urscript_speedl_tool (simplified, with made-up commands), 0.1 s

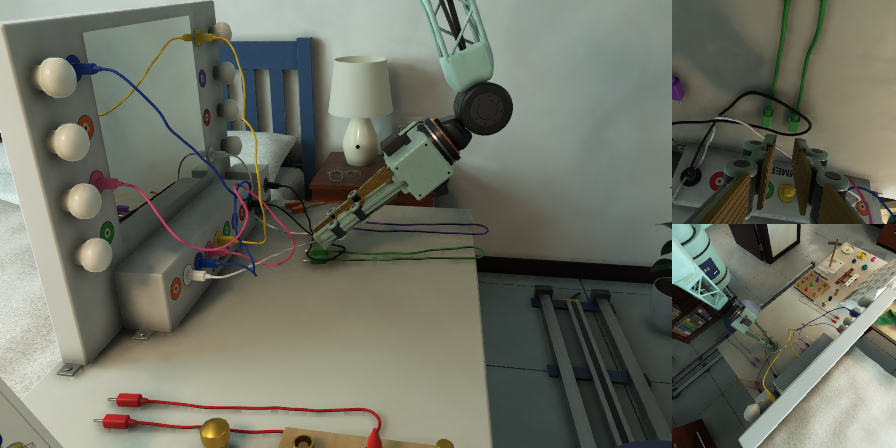R -23 420 911, -77 64 -3, 4 0 -100, 21. Camera 479, -1 41 91, 100 2 0

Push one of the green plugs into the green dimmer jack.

speedl(in_tool([0.041, 0.018, 0.049, 0.00, 0.00, 0.00]), a=5)
rq_move(224)
